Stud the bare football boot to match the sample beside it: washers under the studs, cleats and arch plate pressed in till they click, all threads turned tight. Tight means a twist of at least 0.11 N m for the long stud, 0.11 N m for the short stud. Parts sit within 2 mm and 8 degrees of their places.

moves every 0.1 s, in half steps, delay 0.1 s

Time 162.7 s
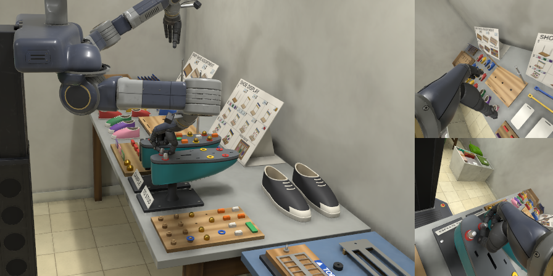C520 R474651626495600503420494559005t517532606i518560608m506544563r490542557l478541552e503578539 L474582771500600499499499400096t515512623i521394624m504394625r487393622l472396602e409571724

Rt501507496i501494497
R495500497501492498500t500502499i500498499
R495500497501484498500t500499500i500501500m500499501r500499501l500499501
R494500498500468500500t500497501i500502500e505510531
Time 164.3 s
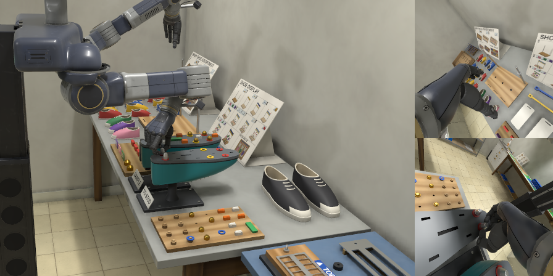C520 R473651625497600496458495409010t517529607i517565608m506544573r490540565l478540557e497579584 L474583771500600499499499400096t515512623i521394624m504394625r487393622l472396602e409571724

Rl501498502
R500500497
Rl501499501
hold
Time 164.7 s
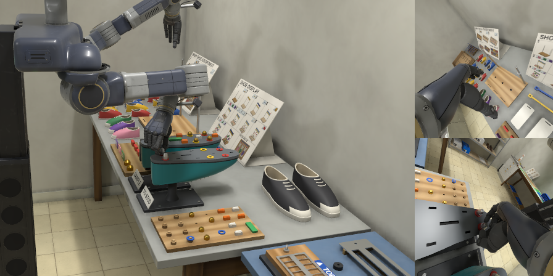C520 R473651625498600494471494404010t517529607i517565608m506544574r490540566l479539560e496579586 L474582771500600499499499400096t515512623i521394624m504394625r487393622l472396602e409571724

hold
Rt501505500i501495500
R498498496501502498500
R498498496501506498500i501495500
R500500497500508500500t500498500e500498500
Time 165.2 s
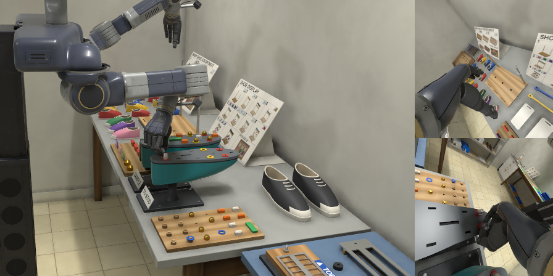C520 R473651625499600495470495405006t518532607i518561608m506544574r490540566l479539560e496579586 L474583771500600499499499400096t515512623i521394624m504394625r487393622l472396602e409571724

R500500497500512500500t500501498i500497498l500500499e500496500
R500500497500520500500t501505496i501494496m500500497r500500497l500500498
R498500499502540501500t501509495i501492495l500500497
R498498499502560501500t501508496m500500497r500500497l501500497e517514463
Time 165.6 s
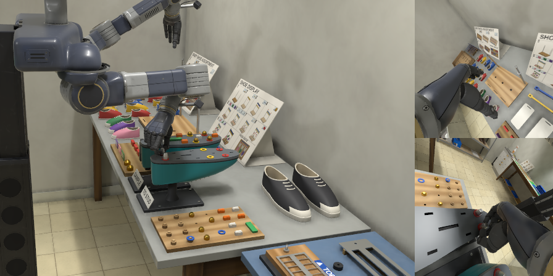C520 R473651625498600495458494409005t517532606i518560607m506544572r490540565l479539558e496579585 L474583771500600499499499400096t515512623i521394624m504394625r487393622l472396602e409571724

R500498497500586500500t501509497i502491497m500500497r500500497e524512446
R501498498500606500500t501506498i501494498m500500497r500500497l501501498e529512422
R500500497500614500500t501505498i501495498m500500497r500500497l500500498e528508399
R500500497501616498500t501506497i500494497m500500497r500500497l500500498
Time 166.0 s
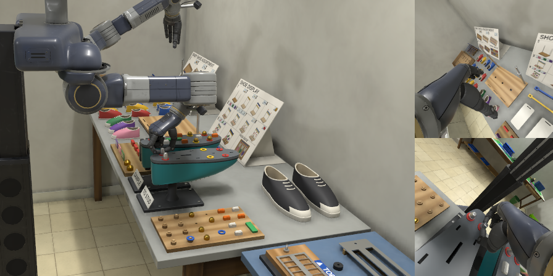C520 R473651626495600497410495456005t517532606i519560608m507544568r490540561l479540555e501581573 L474583771500600499499499400096t515512623i521394624m504394625r487393622l472396602e409571724

R500500497500614500500t501507497i501493497m500500497l500500498e515500383
R500500497502610501500t501508496i501492496m500500497r500501498l500501498e503490386
R498500496502594501500t502509496m500500497r500501498l500501498
R498500496503572500500m500501498e492484428
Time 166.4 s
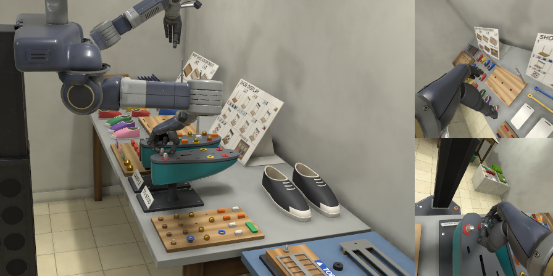C520 R474651626495600501407495537005t517532606i518560608m507544565r490540558l479540553e504581548 L474582771500600499498499400096t515512623i521394624m504394625r487393622l472396602e409571724

R497500498501538498500i502491496r499501499l500501499
R495500497500512500500m500501499
hold
R495500497t501509495r500502499l500501499
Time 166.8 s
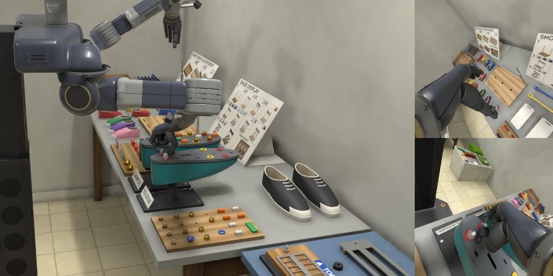C520 R474651626496600503420495559005t518532607i519560608m507545563r490541557l478541551e503578539 L474582771500600499499499400096t515512623i521394624m504394625r487393622l472396602e409571724

Rt501507497i501494497r500501499
R495500497500492500500t500502499i500498499r500499500l501500500
R495500497500484500500t500499500i500501500r500499501l500499501
R495500497501468498500t500497501i500502500
R495500497501450498500t500496500i500503500e506514551
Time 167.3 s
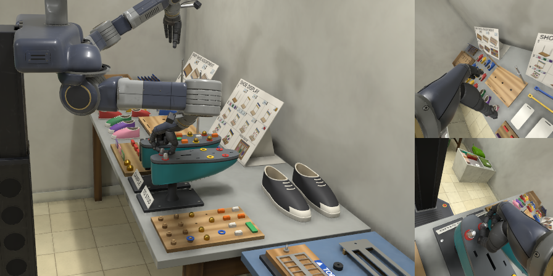C520 R474651626495600502416495555006t517532607i519560608m507545563r490541557l478541551e503579540 L474582771500600499499499400096t515512623i521394624m504394625r487393622l472396602e409571724

R496500499500430500500i500503500
R496500499500414500500e503510593
R497500498500404500500t500500499i499502500m500499504r500500502l501500501
R498500496500400500500m500498507r500499504l500500503e488498607
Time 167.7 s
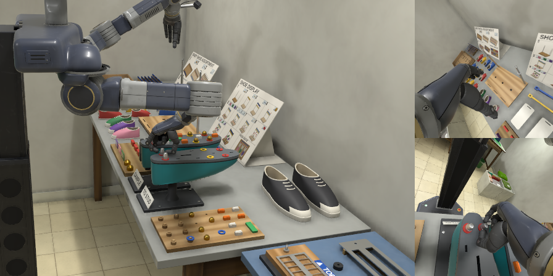C520 R473651626494600501401494508011t517528607i519564608m507545563r490541557l478541552e504582554 L474582771500600499499499400096t515512623i521394624m504394625r487393622l472396602e409571724

R496500495498400499500t500501500m500499508l500499503
R498498496500402497500m500500506r500500506l501497504e475490593
R498498496501404498500m500500505l501498503
R498498496501408498500l501499503e474490567
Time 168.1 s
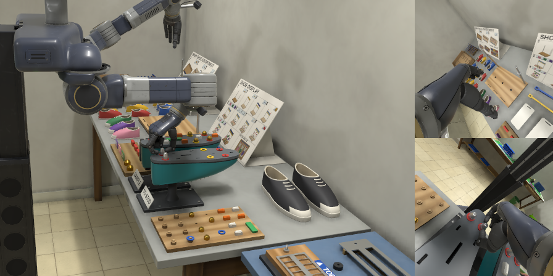C520 R473651626495600497421494439011t517529607i518565608m507543571r490540562l478540555e500581575 L474583771500600499499499400096t515512623i521394624m504394625r487393622l472396602e409571724

R498500496498424499500r500500502
R498500496498444499500l500500502e483488534
R499500494500470500500
hold
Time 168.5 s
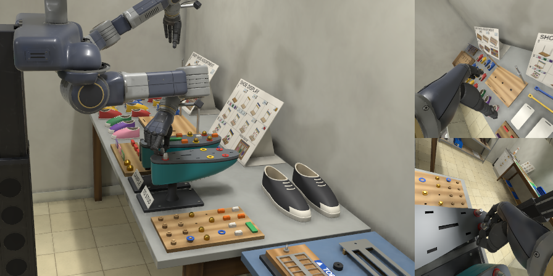C520 R473651625498600495467494406010t517529607i518565608m507543574r490540566l479539558e496579585 L474583771500600499499499400096t515512623i521394624m504394625r487393622l472396602e409571724

hold
hold
R498500499t500504500i500495500
R498500499501502498500t500505500
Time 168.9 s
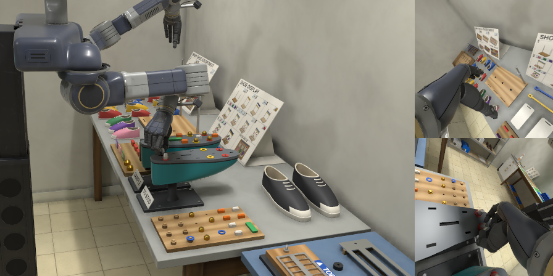C520 R473651625498600495471494405010t517529607i518565608m507543574r490540566l478539559e496579586 L474582771500600499499499400096t515512623i521394624m504394625r487393622l472396602e409571724

R498500499501504498500i501495500
R500498497500508500500t500498499i500499499
R498500496500512500500t501502498i501496497m500500499r500500499
R500500497500520500500t501506497i501493496m500500497r500500497l501501498
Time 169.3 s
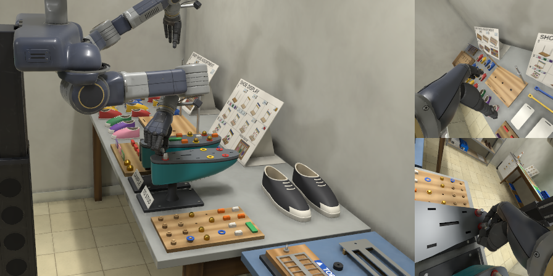C520 R473651626498600495468495406006t517532607i518561609m507543574r490540566l478539559e496579585 L474583771500600499499499400096t515512623i521394624m504394625r487393622l472396602e409571724

R498498499500538500500t501509496i502491496l501501497e508506481
R498498499500560500500m500500497r500500497
R500500500500586500500t501509496i502491496m500500497r500500497l501500498e525512444
R501500498500606500500i501491496m500500497r500500497l500500498e528508419
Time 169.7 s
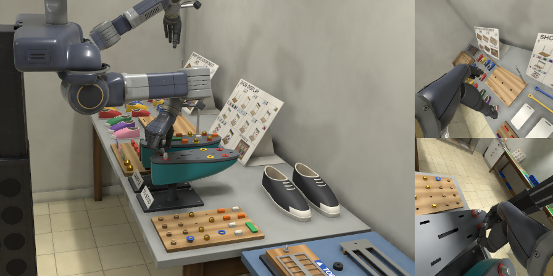C520 R473651626497600495442495418005t518532606i519560607m507543571r490540563l479539557e498581581 L474583771500600499499499400096t515512623i521394624m504394625r487393622l472396602e409571724

R501500498501614498500m500500497r500500497l500500498
R501500498503616500500m500500497r500500497l500500498e523506386
R500500497502616501500
R500500497502610501500m500500497r500501498l500501498e504494387
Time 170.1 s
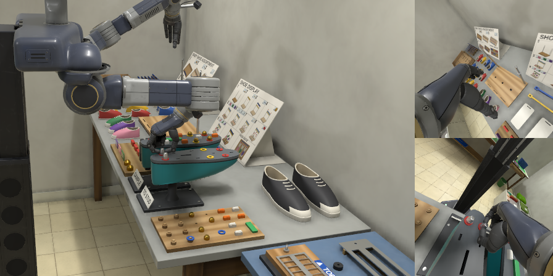C520 R473651626495600499401495487004t518532606i518560608m507543567r490540559l479539554e503582560 L474583771500600499499499400096t515512623i521394624m504394625r487393622l472396602e409571724

R500500497502592501500
R498500496500570500500e493478434
R497500498500538500500m500501499r500501498l500501499
R497500498500512500500
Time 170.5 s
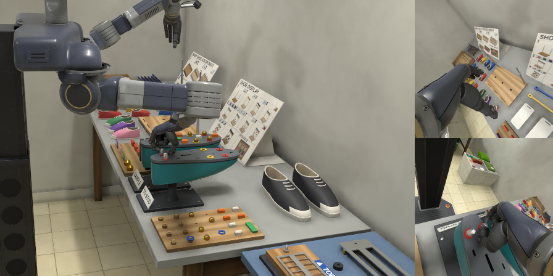C520 R474651626495600502416495554004t517532607i518560608m507543564r490541558l478540552e503579540 L474582771500600499499499400096t515512623i521394624m504394625r487393622l472396602e408571724

hold
Rm500501499r499502499l500501499
Rt501507497i501493497r499501500
R497500498501494498500t500502499i500498499r500500501l501500500
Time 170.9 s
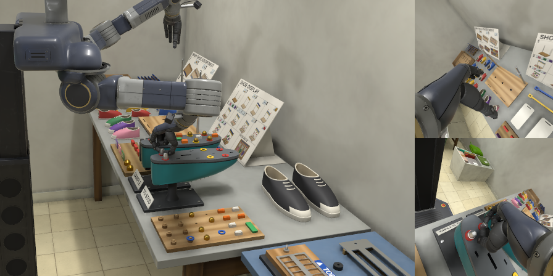C520 R474651626495600503419495559005t517532607i518560608m507545563r490543556l478542551e503578539 L474583771500600499499499400096t515512623i521394624m504394625r487393622l472396602e408571724

R497500498501486498500t500499500i500501500m500499501r501499500l500499501
R496500499500468500500t500497501i500502500
R496502499500450500500t500496500i500503500e507518549
R497502498500430500500i500503500
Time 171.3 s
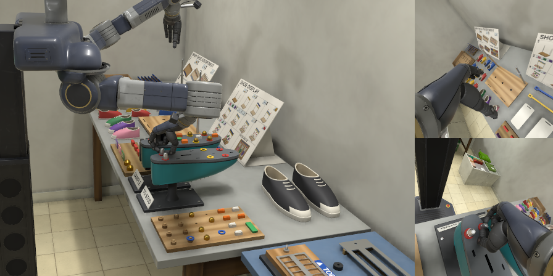C520 R474651626495600502410495544008t517530607i518561608m507544564r491542556l478541552e503580542 L474582771500600499499499400096t515512623i521394624m504394625r487393622l472396602e408571724

R497500498500414500500e501510594
R497498498500404500500i500502500m500500501r500499502l501500501
R497498498500400500500t500501500m500499506r499499504l501498503e487496608
R495498497498400499500m500500506r499499507l501498505
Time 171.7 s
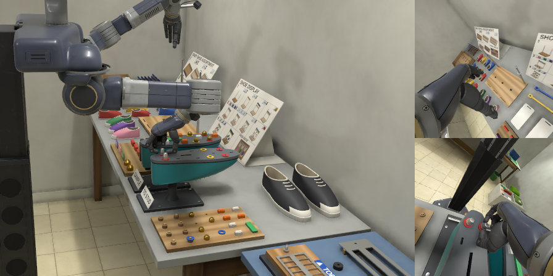C520 R473651626494600500402494481011t517528607i518564608m507544564r491541557l478541552e504583559 L474583771500600499499499400096t515512623i521394624m504394625r487393622l472396602e409571724

R496498495500400497500m500500506e477494594
R497500493500402500500m500500505r500500504e473492582
R499500494498408499500r500500502l500500502
R500498497500426497500m500500503r500500502e478486548
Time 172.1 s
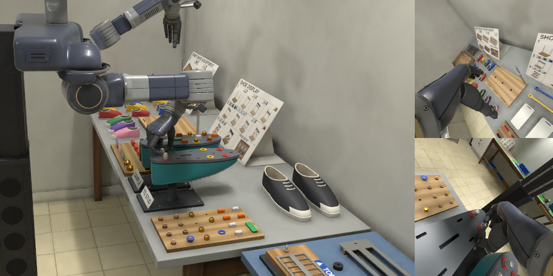C520 R473651626496600496441494420010t517529607i518565608m507543572r490541563l479539557e499581578 L474582771500600499499499400096t515512623i521394624m504394625r487393622l472396602e409571724

R498498496501444498500r500500502l500500502
R499500494500470500500
R500500497500490500500r500500501
hold
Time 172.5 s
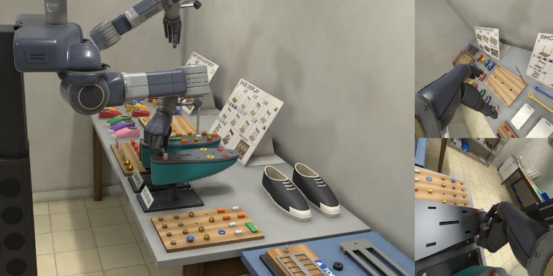C520 R473651625498600495471495404010t517529607i518565608m507543574r490540565l478539559e496579585 L474582771500600499499499400096t515512623i521394624m504394625r487393622l472396602e409571724

hold
Rt500504500i500495500
R497498498500502500500t500505500
R498498496500506500500i500495500
R498500496500508500500t500499499i500499499
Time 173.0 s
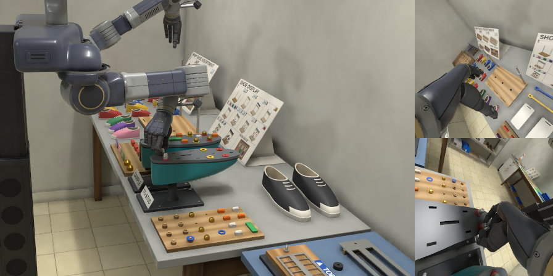C520 R473651626498600495471495404006t517532607i518562608m507543574r490540566l478539559e496579586 L474583771500600499499499400096t515512623i521394624m504394625r487393622l472396602e409571724

R500500497500512500500t501502497i501496497m500500499r500500499
R500500497500520500500t501506496i501493496m500500497r500500497l501501498e502502497
R498498499501540498500t501509496i502491496
R498498499501562498500m500500497r500500497l501501497e516508464
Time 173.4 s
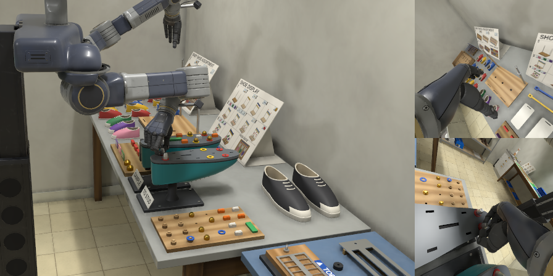C520 R473652625497600495462494408005t518532606i518560607m507543573r490541565l479539559e496580584 L474582771500600499499499400096t515512623i521394624m504394625r487393622l472396602e409571724

R498500499500586500500t501509496i502491496m500500497r500500497e523512443
R501500498500604500500m500500497l500500498e529510422
R501500498500614500500m500500497r500500497l500500498
R501500498502616501500m500500497l500500498e521508387 Le506502499
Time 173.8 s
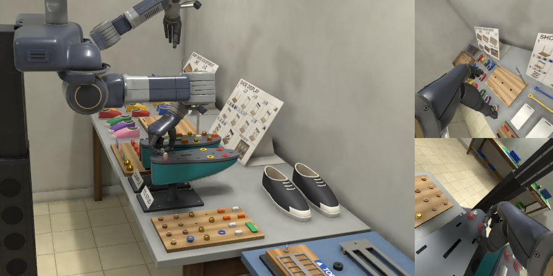C520 R473651626496600497416495447004t517532606i519560608m507543569r490541561l479540555e501582573 L474583771500600499499499400096t515512623i521394624m504394625r487393622l472396602e409571724

R500500497502616501500
R500500497500612500500m500500497r500501497l500501498e504492385
R498500496500594500500
R498500496503570500500e493480431
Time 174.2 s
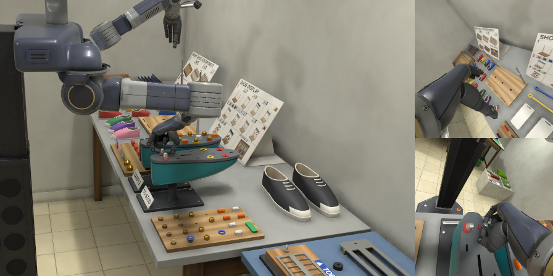C520 R474651626495600501405495529004t517533606i519560608m507543566r490541559l479540553e504582548 L474582771499600499499499400096t515512623i521394624m504394625r487393622l472396602e409571724

R497500498503538500500m500501498r500501499l500501499
hold
hold
Rt502509496m500501499r499501499l500500499
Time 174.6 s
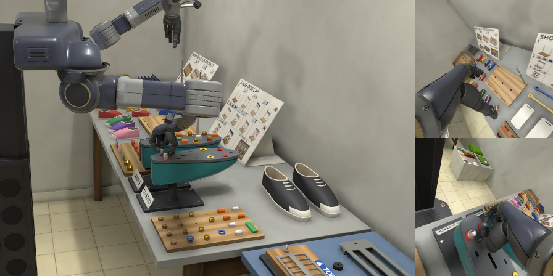C520 R474651626495600503420494559005t517533606i519560608m507544563r490542557l478542552e503579539 L474582771500600500499500400096t515512623i521394624m504394625r487393622l472396602e409571724

Rt502507497i501493497
R495500497500494500500t500502499i500497499r500501500l501500500
R495500497500484500500t500499500i500501500m500499501r501499501l500500501
R494500498500466500500t500498500i500502500
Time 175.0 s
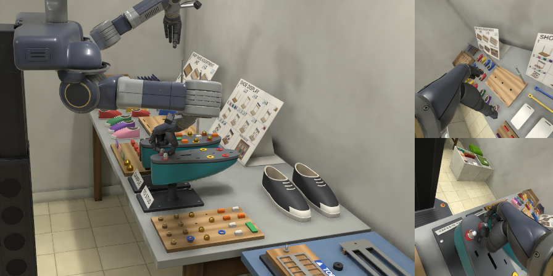C520 R474651626495600503419494558005t517533606i519560608m507545562r490543556l478542551e503579539 L474583771500600499499499400096t515512623i521394624m504394625r487393622l472396602e409571724

R494500498501448498500t500496501i500504500e507516552
R496500499501428498500
R497500498498410499500t500498500e501508594
R497500498498402499500t500499499
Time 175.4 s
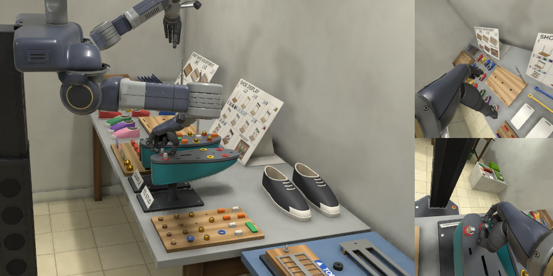C520 R473652626495600502403494525010t517529607i519564608m507544563r491542557l478542552e504583548 L474583771500600499499499400096t515512623i521394624m504394625r487393622l472396602e409571724

R497498498500398500500e486498606
R495498497500396500500t500501500m500500502r500500502l500500501
R496500495500396500500t500501500i499500499m500500506r499500504l501497503e474490595
R496500495500400500500r499499503l501499503
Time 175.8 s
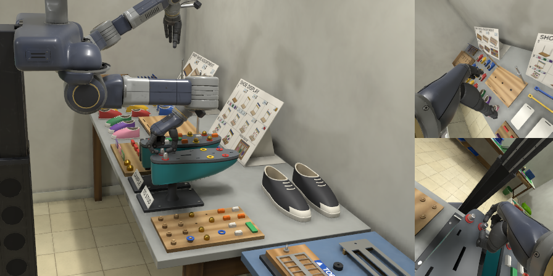C520 R473651626495600498412495453011t517528606i519564608m507544564r491542557l478542552e502583570 L474582771500600499499499400096t515512623i521394624m504394625r487393622l472396602e409571724

R499498494500406497500m500500506r500497504l501497504e473486569
R499498494500422497500m499500505r500498504
R500498497498442499500m499500504l501499503e482484536
R500498497500468500500m500500503
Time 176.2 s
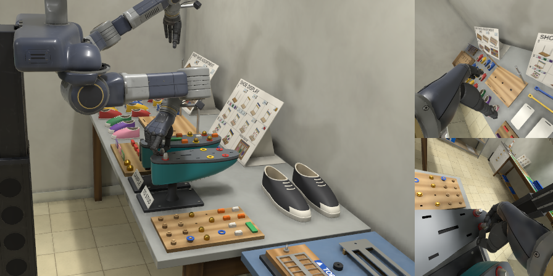C520 R473652625498600495461495408010t517529606i518564607m507544571r490539562l479538556e497580584 L474583771500600499499499400096t515512623i521394624m504394625r487393622l472396602e409571724

Rr500501502
Rm500500501l500500501
Rl500500501
Rt500504500i500496500r500500501l500500501
